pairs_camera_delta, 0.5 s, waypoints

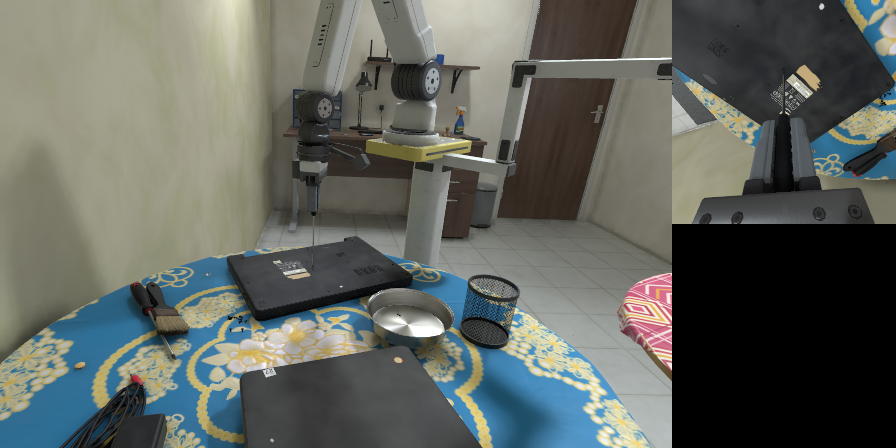R -46 -41 773, -4 94 34, -21 33 -92, 11. Camera 401, 4 -94 -34

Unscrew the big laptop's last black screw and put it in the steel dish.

position x=+1 y=+0 z=+0 rotation rx=-1.8 ry=+52.3 rz=+19.2 grip=-11
